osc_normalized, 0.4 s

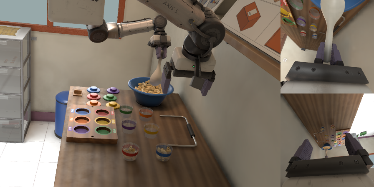R 255 -506 472, 2 31 -95, -100 7 0, 94. L 476 334 297, 3 -56 -83, 100 6 -1, 18. Base. Camera -78 -1245 775, 26 88 -39, 96 -23 13

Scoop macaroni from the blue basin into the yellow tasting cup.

[0.000, 0.000, 0.000, 0.000, 0.000, 0.000, -1.00, 0.000, -0.011, -0.341, 0.016, 0.001, -0.001, 1.00, 0.000, 0.000, 0.000]
